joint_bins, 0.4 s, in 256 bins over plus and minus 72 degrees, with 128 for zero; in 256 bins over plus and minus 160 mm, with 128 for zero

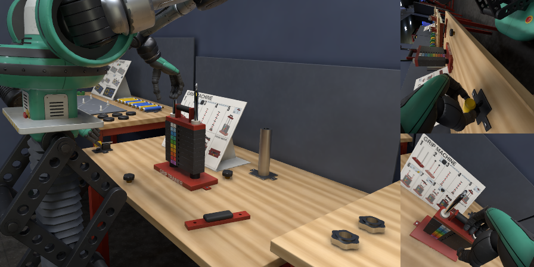R joints 112 12 -108 119 65 -80 112, 364 70 311, 0 0 -100, 100 1 0, 36, tips 15 21 124, 21 73 125, 4 72 125, -12 73 121, -27 75 109. L joints -23 35 36 69 98 -81 -160, 274 530 37, 66 2 -75, -3 100 0, 10, tips 15 -29 124, 15 -62 125, 6 -45 63, -10 -42 56, -22 -41 51. Torso joints 346. Base. Camera -227 -940 483, 57 78 -25, 81 -59 2

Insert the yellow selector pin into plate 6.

128 128 128 128 128 128 128 96 128 128 128 128 128 128 128 128 128 128 128 128 128 128 128 116 124 136 159 127 129 149 0 128 128 128 128 128 128 128 128 128 128 127 127 128 128 128 128 128 128 128
